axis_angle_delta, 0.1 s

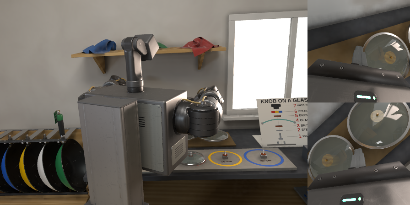R 703 26 859, 64 -2 -77, -4 -100 0, 0. L 711 230 859, 64 -3 -77, -4 -100 0, 0. Base. Camera -729 -557 1497, 82 51 -26, 51 -86 -5

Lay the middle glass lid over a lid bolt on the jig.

right position: 0.0 0.1 -1.0; rotation: 0.33 -0.88 0.34 0.1
left position: 0.0 -0.1 -1.0; rotation: -0.46 -0.88 0.14 0.1; gripper: 0.0
base: 0.0 0.0 0.0
